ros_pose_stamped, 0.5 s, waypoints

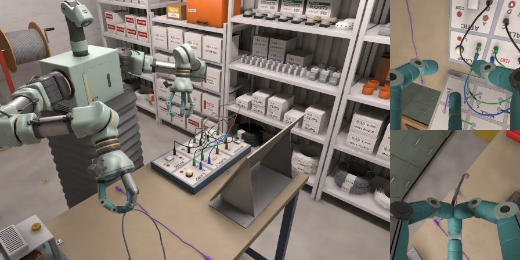R 613 -456 309, 53 -34 -78, -82 3 -57, 0, tips 0 -9 134, 6 3 134, -6 3 134. L 437 97 284, 10 -34 -94, -34 87 -35, 50, tips 0 33 146, 28 -16 146, -29 -16 146. Base. Camera 1012 -833 841, -41 76 -50, 88 47 -1
right_pose: {position: {x: 0.6133, y: -0.4562, z: 0.3085}, orientation: {x: -0.619, y: 0.712, z: -0.319, w: 0.093}}
right_gripper: {position: 0.0000}
right_thumb: {thumb_x: 0.0000, thumb_y: -0.0090, thumb_z: 0.1339}
right_index: {index_x: 0.0064, index_y: 0.0032, index_z: 0.1339}
right_middle: {middle_x: -0.0060, middle_y: 0.0035, middle_z: 0.1343}
left_pose: {position: {x: 0.4375, y: 0.0970, z: 0.2842}, orientation: {x: -0.181, y: 0.967, z: -0.178, w: 0.019}}
left_gripper: {position: 0.0501}
left_thumb: {thumb_x: 0.0000, thumb_y: 0.0333, thumb_z: 0.1464}
left_index: {index_x: 0.0284, index_y: -0.0163, index_z: 0.1463}
left_middle: {middle_x: -0.0287, middle_y: -0.0163, middle_z: 0.1464}
base: {forward: 0.0000, left: 0.0000, turn_left: 0.000}

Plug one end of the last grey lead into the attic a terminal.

right_pose: {position: {x: 0.7457, y: -0.5067, z: 0.3608}, orientation: {x: -0.803, y: 0.438, z: -0.387, w: 0.118}}
right_thumb: {thumb_x: 0.0000, thumb_y: -0.0019, thumb_z: 0.1290}
right_index: {index_x: -0.0026, index_y: -0.0018, index_z: 0.1271}
right_middle: {middle_x: 0.0033, middle_y: -0.0024, middle_z: 0.1271}
left_pose: {position: {x: 0.4685, y: 0.0053, z: 0.2780}, orientation: {x: 0.026, y: 0.976, z: -0.214, w: -0.015}}
left_gripper: {position: 0.0502}
left_thumb: {thumb_x: 0.0000, thumb_y: 0.0334, thumb_z: 0.1463}
left_index: {index_x: 0.0286, index_y: -0.0163, index_z: 0.1462}
left_middle: {middle_x: -0.0289, middle_y: -0.0163, middle_z: 0.1463}
base: {forward: 0.0001, left: 0.0000, turn_left: 0.000}
